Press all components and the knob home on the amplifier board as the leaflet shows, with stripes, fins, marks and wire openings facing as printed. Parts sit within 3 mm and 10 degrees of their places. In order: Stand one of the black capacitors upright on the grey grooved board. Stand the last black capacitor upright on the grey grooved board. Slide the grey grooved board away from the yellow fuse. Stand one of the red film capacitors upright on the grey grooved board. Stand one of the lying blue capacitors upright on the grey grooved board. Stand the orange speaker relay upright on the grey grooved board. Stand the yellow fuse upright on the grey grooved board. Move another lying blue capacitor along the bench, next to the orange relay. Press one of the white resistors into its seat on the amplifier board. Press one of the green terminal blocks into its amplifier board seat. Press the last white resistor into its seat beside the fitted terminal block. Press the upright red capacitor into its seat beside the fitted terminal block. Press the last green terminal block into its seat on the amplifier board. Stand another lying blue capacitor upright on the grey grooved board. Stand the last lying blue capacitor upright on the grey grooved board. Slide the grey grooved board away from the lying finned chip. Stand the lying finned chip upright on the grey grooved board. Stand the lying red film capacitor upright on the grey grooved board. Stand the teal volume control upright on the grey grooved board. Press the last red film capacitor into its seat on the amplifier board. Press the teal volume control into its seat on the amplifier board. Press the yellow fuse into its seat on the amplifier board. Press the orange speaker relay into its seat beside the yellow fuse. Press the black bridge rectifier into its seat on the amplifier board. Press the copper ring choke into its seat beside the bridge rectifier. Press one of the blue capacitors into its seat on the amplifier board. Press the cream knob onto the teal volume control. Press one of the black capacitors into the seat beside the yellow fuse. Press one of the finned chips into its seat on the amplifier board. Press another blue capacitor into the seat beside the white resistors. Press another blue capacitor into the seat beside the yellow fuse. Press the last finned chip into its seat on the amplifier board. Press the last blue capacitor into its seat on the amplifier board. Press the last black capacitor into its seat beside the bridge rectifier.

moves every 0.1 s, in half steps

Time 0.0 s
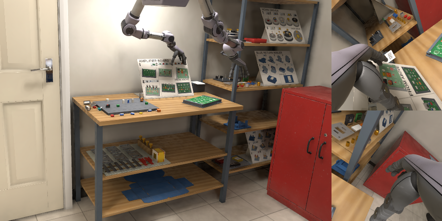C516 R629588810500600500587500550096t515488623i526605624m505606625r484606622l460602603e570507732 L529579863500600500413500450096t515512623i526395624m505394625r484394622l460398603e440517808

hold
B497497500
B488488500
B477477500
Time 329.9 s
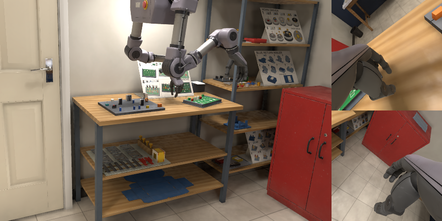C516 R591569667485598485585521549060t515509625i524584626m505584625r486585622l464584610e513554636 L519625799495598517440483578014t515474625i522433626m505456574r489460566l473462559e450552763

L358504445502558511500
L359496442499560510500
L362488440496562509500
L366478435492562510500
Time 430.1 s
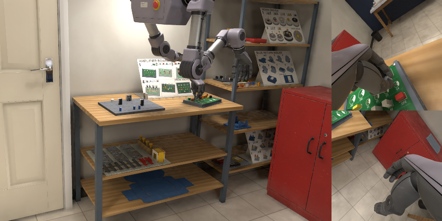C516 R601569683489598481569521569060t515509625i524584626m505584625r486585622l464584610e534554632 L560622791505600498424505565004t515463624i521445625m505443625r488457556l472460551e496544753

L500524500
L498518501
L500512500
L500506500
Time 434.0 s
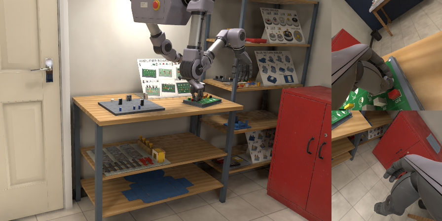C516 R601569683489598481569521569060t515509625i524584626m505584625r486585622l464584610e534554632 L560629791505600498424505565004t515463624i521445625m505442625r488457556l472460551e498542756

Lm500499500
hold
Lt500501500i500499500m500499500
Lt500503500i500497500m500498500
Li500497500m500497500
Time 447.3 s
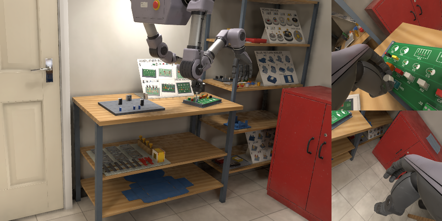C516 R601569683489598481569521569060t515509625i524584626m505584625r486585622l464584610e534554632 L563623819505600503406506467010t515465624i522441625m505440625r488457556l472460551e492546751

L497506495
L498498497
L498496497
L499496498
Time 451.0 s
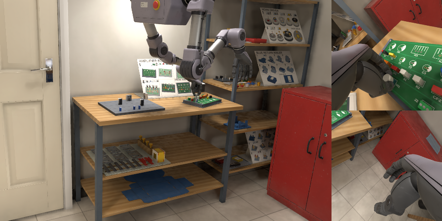C516 R601569683489598482569521569060t515509625i524584626m505584625r486585622l464584610e534554632 L563626818505600503406506467010t514466624i522441625m505441624r488457556l472460551e492546751

L490522492
L489522490
L488522488
hold
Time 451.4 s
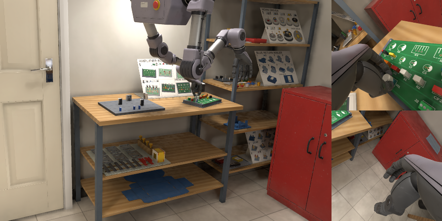C516 R601569683489598482569521569060t515509625i524584626m505584625r486585622l464584610e534554632 L563627818506600504406507467010t514465624i522441625m505441624r488457556l472460551e493546751

Li499513495m500510496
L488518488
L493508492
L499498498t502484494i499510496m500508497
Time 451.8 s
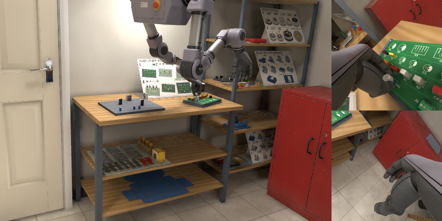C516 R601569683489598482569521569060t515509625i524584626m505584625r486585622l464584610e534554632 L563626818505600503406506467010t514465623i522441625m505440624r488457556l472460551e493546751

L499498498t501495499i500503499m500503499
L499498498t500501500i500500499m500500499
Li500499500
Lm500500499
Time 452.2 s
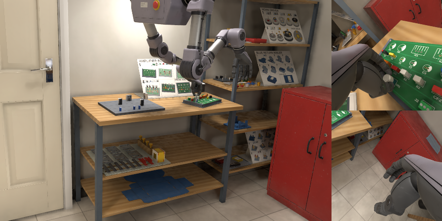C516 R601569683489598481569521569060t515509625i524584626m505584625r486585622l464584610e534554632 L562626818504600503406505467014t514467624i522439625m505439624r488457556l472460551e493546752

Lt500501500m500499500
Lt500503500i500498500m500498500
Lt500504500i500497500m500497500
Lt500502500i500497500m500497500
hold
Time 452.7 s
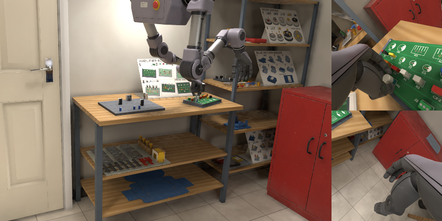C516 R601569683489598481569521569060t515509625i524584626m505584625r486585622l464584610e534554632 L562626818504600503406505467020t514471624i522435625m505435624r488457556l472460551e493546752

Lm500499500
Lt501501500m500501500r500502504l500502504
Lm500500501r500503506l501503505
Li500499500r500503507l501502506
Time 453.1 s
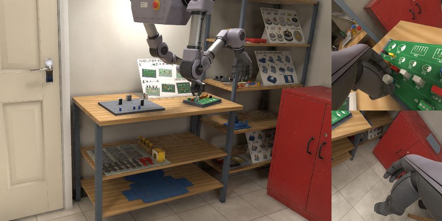C516 R601569683489598481569521569060t515509625i524584626m505584625r486585622l464584610e534554632 L562626818504600503406505467022t515471624i522435625m505435625r489459561l473462555e493546751

Lr500501505l500501505
L501498502t500503501i500498500m500498500r500500504
L501492502t500506501i500495500m500495500l500500502
L500484500
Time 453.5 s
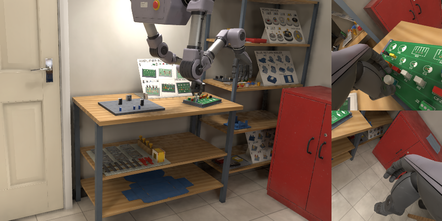C516 R601569683489598481569521569060t515509625i524584626m505584625r486585622l464584610e534554632 L563625818505600503406505467029t515475625i522431625m505431625r489460565l473463559e493546751

L499472498t500503500
L499464498
L500458500
L498456501498502501500
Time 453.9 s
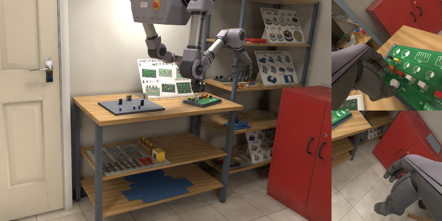C516 R601569683489598481569521569060t515509625i524584626m505584625r486585622l464584610e534554632 L563617818505600503406505467033t515477625i523429625m505429625r489460566l473462559e491548749

L482460497499504503500
L458466492500508504500
L432492484502514508500
L415520478502520511500
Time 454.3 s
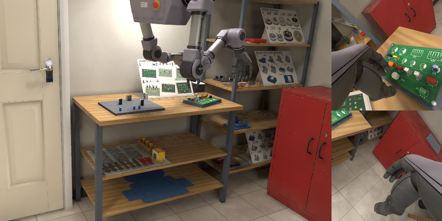C516 R601569683489598481569521569060t515509625i524584626m505584625r486585622l464584610e534554632 L552613815500600504403501474033t515477625i523429625m505429625r489460566l473462559e484551746

L394538470502526511500
L378542459502534511500
L364540448500540512500
L365532441500544512500
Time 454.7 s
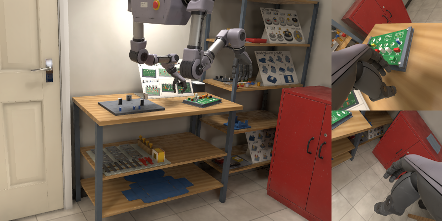C516 R601569683489598481569521569060t515509625i524584626m505584625r486585622l464584610e534554632 L527620806493600506400493499033t515477625i523429625m505429625r489460566l473462559e464554741

L368522434501548509500
L367514425500554507500
L371504416497556507500
L377494410495560503500
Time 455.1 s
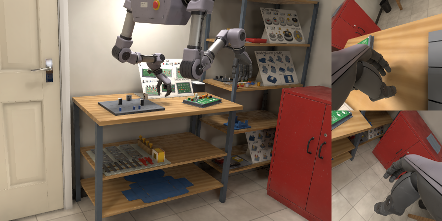C516 R601569683489598482569521569060t515509625i524584626m505584625r486585622l464584610e534554632 L503623791491599509406489532033t515477625i523429625m505429625r489460566l473462559e439552735

L384484404491562501500
L393476403490562499500
L407472406488558496500
L424472415487552494500
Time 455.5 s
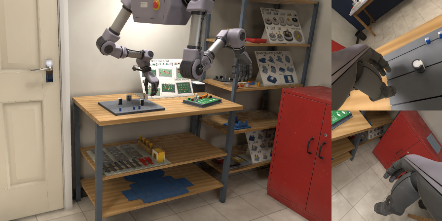C516 R601569683489598481569521569060t515509625i524584626m505584625r486585622l464584610e534554632 L479617768497600506431494573033t515477625i523429625m505429625r489460566l473462559e416542731

L444480433488542496500
L460492449489530497500
L476504468492518498500
L489512486495508499500
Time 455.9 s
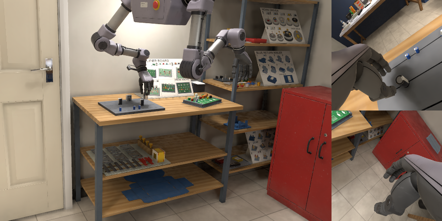C516 R601569683489598481569521569060t515509625i524584626m505584625r486585622l464584610e534554632 L472616759500600500447500585033t515477625i523429625m505429625r489460566l473462559e409537730

L498510497
L500504500500500500500
hold
hold
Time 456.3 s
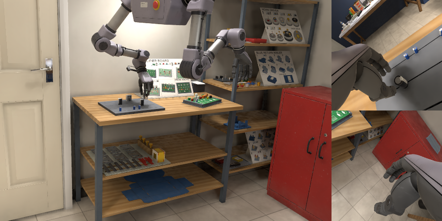C516 R601569683489598481569521569060t515509625i524584626m505584625r486585622l464584610e534554632 L472617758500600500447500585033t515477625i523429625m505429625r489460566l473462559e409537729

L493522497500504500500
L486540492500508500500
L487544489500508500500
L491534493500506500500
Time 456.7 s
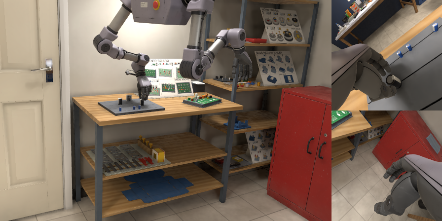C516 R601569683489598481569521569060t515509625i524584626m505584625r486585622l464584610e534554632 L470623757500600500451500587033t515477625i523429625m505429625r489460566l473462559e413540727

L496526498
L498518501
L498510501
L500506500
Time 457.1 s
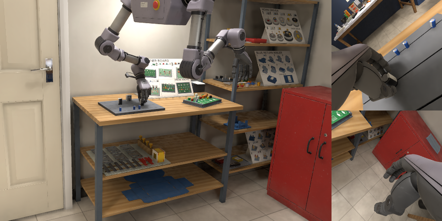C516 R601569683489598481569521569060t515509625i524584626m505584625r486585622l464584610e534554632 L469628757500600500452500588033t515477625i523429625m505429625r489460566l473462559e415542726

hold
hold
Lt500497500i500502500m500502500
Lt500494500i500505500m500505500
Lt500494500m500505500
